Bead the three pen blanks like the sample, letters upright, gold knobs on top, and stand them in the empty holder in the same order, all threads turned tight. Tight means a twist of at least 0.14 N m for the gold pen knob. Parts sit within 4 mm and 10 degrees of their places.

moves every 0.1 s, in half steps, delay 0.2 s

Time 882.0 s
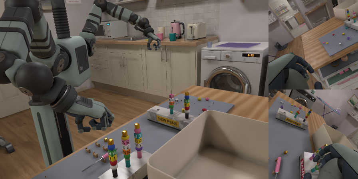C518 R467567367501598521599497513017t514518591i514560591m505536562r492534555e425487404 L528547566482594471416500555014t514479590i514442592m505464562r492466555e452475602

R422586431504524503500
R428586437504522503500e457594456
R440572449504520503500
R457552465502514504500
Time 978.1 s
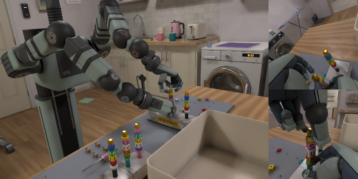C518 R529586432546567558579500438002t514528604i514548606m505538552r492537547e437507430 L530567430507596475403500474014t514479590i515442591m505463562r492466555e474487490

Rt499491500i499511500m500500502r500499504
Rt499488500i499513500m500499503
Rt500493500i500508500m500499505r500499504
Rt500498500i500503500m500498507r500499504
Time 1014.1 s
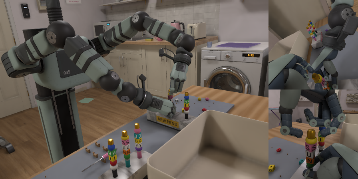C518 R529586432546567558579500438000t513529604i514545605m506538553r492536547e437507430 L529567430475597505519500598015t514480590i514442591m506464562r492466555e508503508

Lt500498500i500501500m500500501r500500501
Rt500507498i500496498 Lt500497499i500503499m499500500r500500499
Rt500502499i500499499 Lt500501501i500500501m500500501r500500501
Rt500499500i500501500 Li500499501
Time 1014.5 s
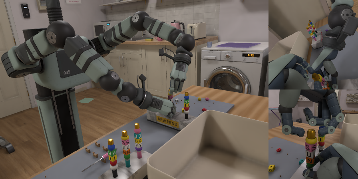C518 R529586432546567558579500438000t513529604i514545605m506538553r492536547e437507430 L529567430475597505519500598011t514477590i515444591m506464562r492466555e508502508

hold
Rt500499500i500501500
Ri500501500
Rt500497500i500503500
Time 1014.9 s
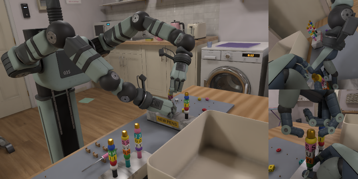C518 R529586432546567558579500438002t513527604i514547605m506538553r492536547e437507430 L529567430475597505519500598012t514478590i515444592m505464562r492466556e508502508

Rt499493500i499509500m500499502r500499502
Rt500489500i499513499m500499503r500498505
Rt500491500i499511500m500499506r500498506
Rt500496500i499506500r500499505
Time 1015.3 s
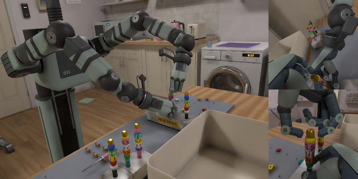C518 R529586431546567558579500438009t513523604i514552605m506537554r492536548e437507430 L529567430475597505519500598012t514478591i515444592m506464562r492466556e508502508

Rm499500505r500500504
Rt500501500m499500504
hold
R496496500
R489488490
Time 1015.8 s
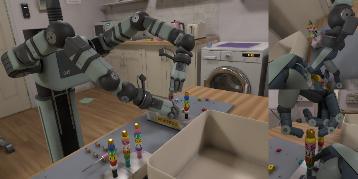C518 R529586431546567558579500438018t513517604i513561605m505537561r492534555e437507430 L529567430475597505519500598012t514478591i515444592m506464562r492466556e508502508

R482480480502500499500
R482472480512498492500
R485468483521498483500
R487470486527498478500
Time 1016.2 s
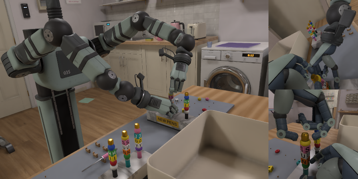C518 R527583429546566559579500438018t513518604i513561605m505536562r492534555e436505429 L529567430475597505519500598012t514478591i515444592m506464562r492466556e508502508

R490470489531496476500
R492474493525496479500
R494480496517498485500
R496488500510500493500
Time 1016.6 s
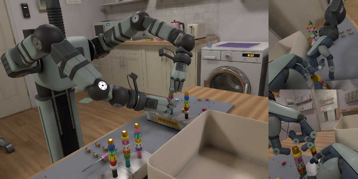C518 R525576426553545572580500440018t513518604i513561605m505536562r492534555e431509419 L529567430475597505519500598012t514478591i515444592m506464562r492466556e508502508

hold
R498498501
hold
Lt500498500i500502500
L497500499t500495500i500505500
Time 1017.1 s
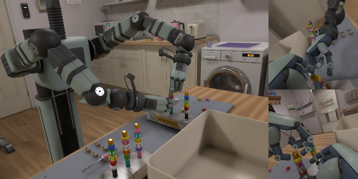C518 R525574426555538574580501440018t513518604i513561605m505536562r492534555e429512416 L529567430475597505519500598012t514478591i515444592m506464562r492466556e508502508

L498500496
Li501505500
R499498503 L498500501500498500500t500499500i500505500
R504498509 L497498504500482500500t500503500i501505500
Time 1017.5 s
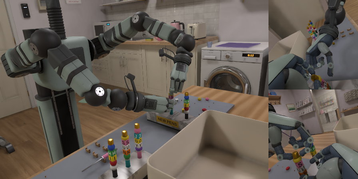C518 R525574426555538574580501440018t513518604i513561605m505536562r492534555e429512416 L529567429475597505519500598006t514474591i515448592m506464562r492466556e508503508

R510498517499500498500 L498498505500466500500i501505500
R512498521 L497498508500460500500t500500499i500501499
R510500520t500501500i500498500 L500498509500462500500t501494498i501503498m500500498r500500498
R506500513t500504500i500495500 L499500507501476497500t501489496i501506496m500500497
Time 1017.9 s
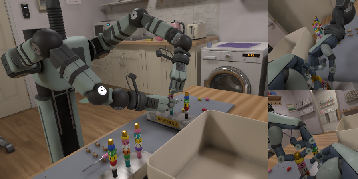C518 R527574428555538574580500440018t513518604i513561605m505536562r492534555e430512417 L529567429474597501503500600006t514477591i516453592m506464562r492466556e507499509

L499500503501490497500t501489496i501507496r500500497
Rt500504500i500495500 L497498499500498500500t501490496i501509496m500500497
Rt500503500i500495500 Li502509495m500500497r500500498
Rt500503500i500495500 Lr500500498
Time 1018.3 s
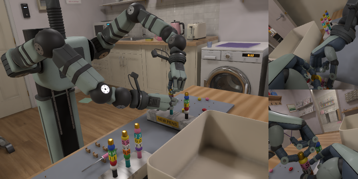C518 R528575430555538574580500440013t513521604i513557605m505536562r492534555e431512418 L529567430475597497488500599003t514473590i515452591m506464560r492466553e504493511

Rt499503500i500495500 Lm500500497r500500498
Rt500503500i501494500
Rt500503500i501494500 Lm500500497r500500498
Rt500504500i501494500
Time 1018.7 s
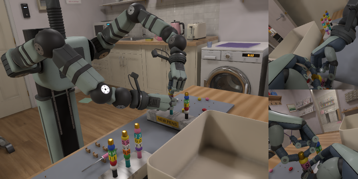C518 R528575430555538574580500440007t513524604i513552606m505537562r492534555e431512418 L529567430474597497488500599002t514473590i518453592m506464556r492466551e504493511

Rt500501500i500498499
Rt501507498i501492497m500500499r500500499 Lt502491496i499510494m500499499r500499498
Rt501513496i502486494m501500497r500500497
Rt502517494i503483493
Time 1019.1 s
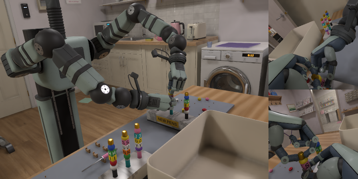C518 R528575430555538574580500440005t513525605i513549606m505537562r492534555e431512418 L529567430474597497488500599002t514473590i518453592m506464554r492466549e504493511

Ri503484493m500500497
Rt502517494i503483493m500500497r500500498 Lm500499499r500499499
Rr500500498 Lt501493497i499508496m500500499
Rm500500497r500500498 Lt500498499i499503499m500501500
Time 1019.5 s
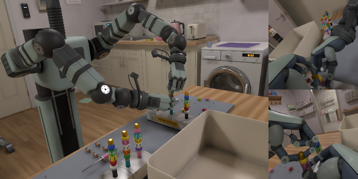C518 R528575430555538574580500440003t513527604i514548605m505537559r492534552e431512418 L529567430474597497488500599003t515473590i518453592m506463553r492465548e504493511

Lt500501500i501500500m500501501r500501501
Rm500500498r500500498 Li500499500r500501501
Rm500500498 Lt500501500
Lt500501500i500499500
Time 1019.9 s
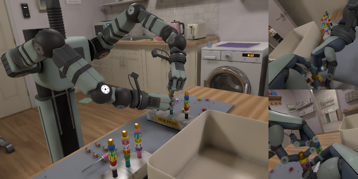C518 R528575430555538574580500440003t513527604i514548605m505537556r492534550e431512418 L529567430474597497488500599004t515474590i518452592m506463553r492465548e504493511

Rm500500498r500501498 Lt500503500i501496499
Lt500508501i500490499m500500503r500501502
Lt499507500i498490499m500500505r500501505
Lt500504500i497493500m500500505
L498498501500498500500t500499500m500500505r500500505
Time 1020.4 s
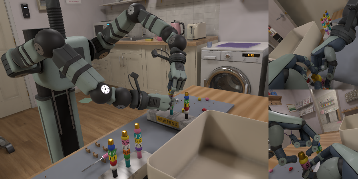C518 R528575430555538574580500440003t513527604i514548605m505537553r492535547e431512418 L529567430474597497488500599012t515479591i519445591m506463555r492466549e504493511

L498498501500484504500t500498500i498500500m500500504
L499498503499466512500i498500500
L498498505493444519500r500500501
L500498504489428523500
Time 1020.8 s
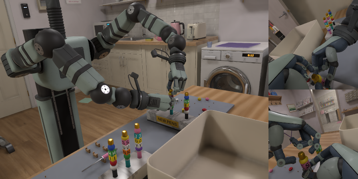C518 R528575430555538574580500440003t513527604i514548605m505537553r492535547e431512418 L529567430472596495480500598016t514480591i515441591m506463561r492466555e504493512

L499498507486420522500m500500501
L499500507484420521500t500499500i500501500
L496500506480420518500
L496500506477418516500t500495499i500505499m500500498r500500499
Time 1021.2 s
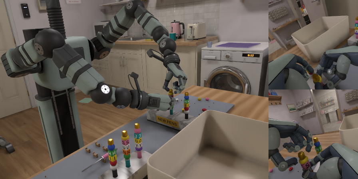C518 R528575430555538574580500440003t513527604i514548605m505537553r492535547e431512418 L530567430466589470434500575015t514480591i514441591m506463562r492466555e503488518

L495500504474418510500t500499500i500500501m499500500r500500501e482490480
L495500503474422506500t500497499i500503499m500500499r500500499
L495500503479436503500t500501500i500499500m500500501r500500501
L494498501485454501500
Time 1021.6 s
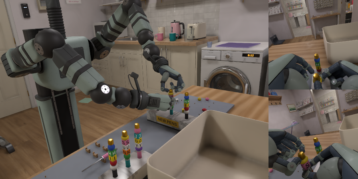C518 R528575430555538574580500440003t513527604i514548605m505537553r492535547e431513418 L530567430485577438403500525011t514477590i514443591m505463562r492466555e499484518

L496498500491476500500i500499501
L498500501496492500500
hold
hold
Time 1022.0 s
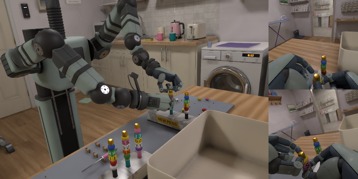C518 R528575430555538574580500440003t513527604i514548605m505537553r492535547e431513418 L530566430502571429400500497012t514478590i514443591m505463562r492466556e494483510

hold
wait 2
R496496502
hold
hold
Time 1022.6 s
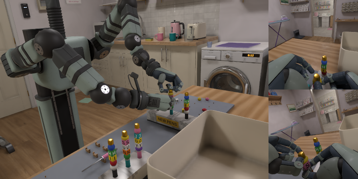C518 R528575430555538574580500440003t513527604i514548605m505537553r492535547e431513418 L530566430502571429400500497012t514478590i514443592m505463562r492466556e494484510

hold
Rt503526489i505474486m500501500r500501500 L496496500
Rt506537479i509464474 L496494500t500499501i500502500
Rt506538478i509463473 L496494500t500496501i500505500
Rt506539477i509463473
Lt500496500i500505500
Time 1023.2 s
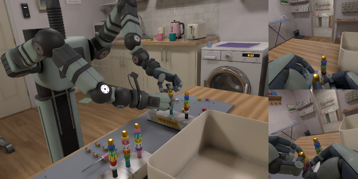C518 R528574430555538574580500440002t512527604i514547605m505538553r492536547e431512418 L530566430502571429400500497012t514478590i514443592m505463562r492466556e494483510

Ri509462473 Li501505500
Li501505500
Lt500503500i501505500
Lt500502499i500501499
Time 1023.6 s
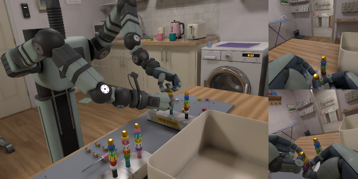C518 R528574430555538574580500440002t512528604i513547605m505538553r492536547e431512418 L529566430502571429400500497005t514474591i515449592m505463562r492466556e493483510

Lt501492495i501508494m500500499r500500498
Lt502482490i503516488m500500497
Lt503477486i505520484r500500497
Lt503479487m500500497
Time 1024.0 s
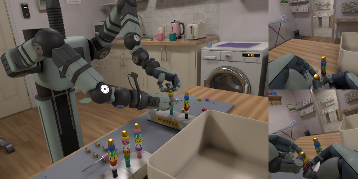C518 R528574430555538574580500440002t512528604i513548606m505538553r492536547e431512418 L530566430502571429400500497004t514474590i515452591m505463562r492466555e494483510

Rt507537478i510461471m500500499 Lt503477486i505521484m500500497r500500498
Lr500500498
Li505522483m500500497r500500498
Lr500500498
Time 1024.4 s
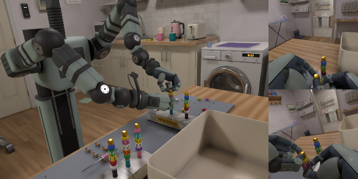C518 R528574430555538574580500440002t512529604i513548606m505538553r492536547e431512418 L530566430502571429400500497002t515472590i516452592m506463558r492466553e494483510

L498500501500502500500
L497500499501516502500t503478484m500500498r500500498
L499500498501534502500
L499500498501552502500
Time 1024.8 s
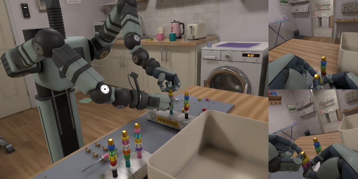C518 R528574430555538574580500440002t512528604i513548606m505538552r492536547e431512418 L530566430502571429400500498002t515472591i516453592m506463556r492466550e494483510

R500498504 L499500498498564501500t503477484i505521482m500499498r500499498
L498500496498572501500
R502498504 L497498493498574501500
L494496492498572501500
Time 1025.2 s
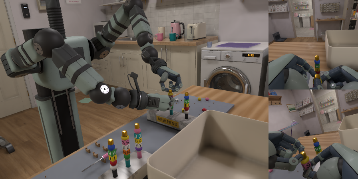C518 R528574430555538574580500440002t512528604i513548606m505538552r492536547e431512418 L529566430478571433405499531002t516473591i516453592m506463554r492466549e503486521

L492496493498572501500t501477482i505520484r500499499
Ri509462473 L490496494498574501500
L489496492498574501500
L489494492498572501500
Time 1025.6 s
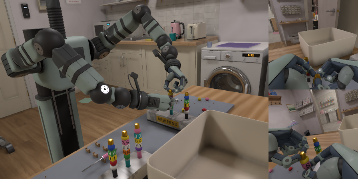C518 R528575430555538574580500440002t513528604i513547605m505538552r492536547e431512418 L529566430447571453433499574003t517473592i516453591m506462553r492465547e511496525

L488496493499570498500
L488496494499560498500
R501498502 L489496496500548500500e495598443
L490496498501526502500e493558463
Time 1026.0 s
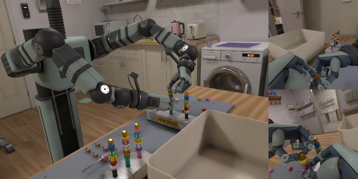C518 R528575430555538574580500440002t513527604i514546605m505538552r492536547e431512418 L529566430431571485479500598003t517473592i516453591m506462553r492464546e517514517

Lt500481487i504516489e493526481
Lt499493496i501506497
R500498500t506540476i509465474 Lt500501500i500500501
L492498497i500499500
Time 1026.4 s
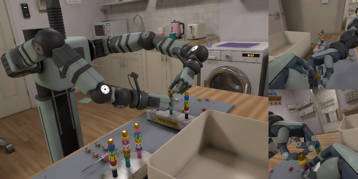C518 R528574430555538574580500440003t513526604i514546605m506538552r492536547e431512418 L528566430429571501501500600003t517473592i516453591m506462553r492464546e516526510

Lt501501500
Lt501501500i500499500
Lt501503500i500497500
Lt500506500i499492500m500501503r500501503
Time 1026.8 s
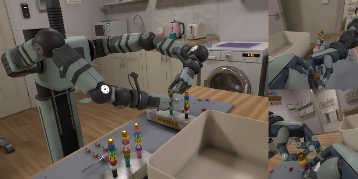C518 R528574430555538574580500440003t513526604i514546605m506538552r492536547e431512418 L528566430429571501501500600005t516475592i515452591m506462553r492464546e516526510

Lt498508499i499488500m500501506r500502505
Lt497505499m500501507r500502507
Lt497502499i499495500m500501506
Lm500500504r500500504
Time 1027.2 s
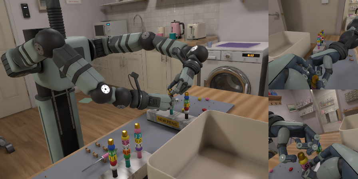C518 R529574430555538574580500440003t513526604i514546605m506538552r492536547e431512418 L528566430429571501501500600013t517480592i515445591m506463555r492465549e516526509

Lt499499500
L496498502
R496498502 L498496501499498498500m500500501r500500501
L498496501499482498500
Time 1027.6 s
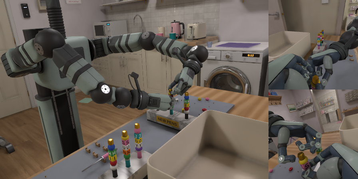C518 R529574430555538574580500440003t513526604i514546605m506538552r492536547e431512418 L528566430429571501501499600017t514482591i514440591m506464561r492466555e516526509

R496498500 L497494504500460500500
L495494507500442500500
L497494508500430500500e475388541
L497496508500420500500
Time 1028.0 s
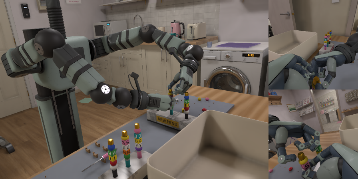C518 R528575430555538574580500440003t513526604i514546605m506538552r492536547e431512418 L528565429430571487482500598017t514481591i514440591m506464562r492466555e517518514

L496498506500410500500
L495502507502402499500
L493504508504400498500
L492504506503408496500t500497500i500503500
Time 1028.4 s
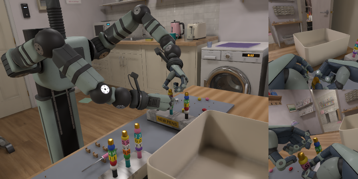C518 R528575430555538574580500440003t513526604i514546605m506538552r492536547e431512418 L529565429450570449428499569017t514481591i514440591m506464562r492466555e510495523

L492502502500428496500t501496499i501504499
L493502499499452498500t500500499i500501500
L496502497500476500500t500499500i500501500
R499498503 L497500499500492500500t500492497i501509497m500500498r500500498
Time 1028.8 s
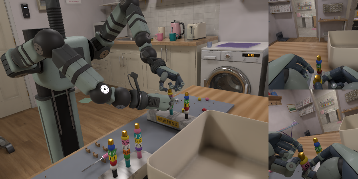C518 R528574430555538574580500440003t513526604i514546605m506538552r492536547e431513418 L529565430488571430402500517013t514479590i514443591m506464562r492466555e497482516

Lt500499500i500501500m499500500r499500500
Li500499501m500500501r500500501
Lt500503502m500500501r500500501
hold
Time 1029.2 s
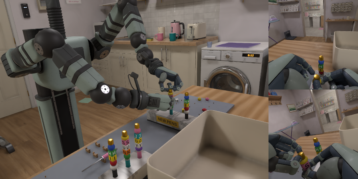C518 R528574430555538574580500440003t513526604i514546605m506538552r492536547e431512418 L530566430492571430401500510008t514476589i515447590m505464561r491466555e494482513

hold
L496498500t500499500i500501500
Lt500496500i500504500
L496498500t500495500i500505500
Li501505500
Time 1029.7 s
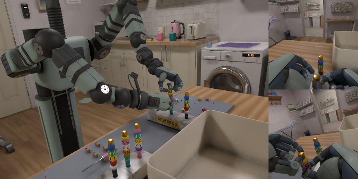C518 R528574430555538574580500440003t513526604i514546605m506538552r492536547e431512418 L529566430492571430401500511012t514478591i514444592m505464562r492466556e494482512

Li501505500
L498498501500502500500t501503500i501505500
L498498501500516500500t500503499i500505500
L499498498500530500500t500502499i500501499
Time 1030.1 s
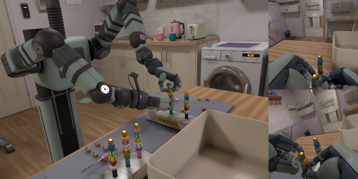C518 R528574430555538574580500440003t513527604i514546605m506538552r492536547e431512418 L529566430492571430401500511005t514474591i515449592m505464562r492466556e494482512

R499498503 L500500500500544500500t501491496i502508495m500500499r500500499
L499500498498552501500t502482491i503515489m500500497r500500497
R499498503 L499498498498556501500t503477486i504520484
R499498503 L498496496500558500500t503478487m500500497
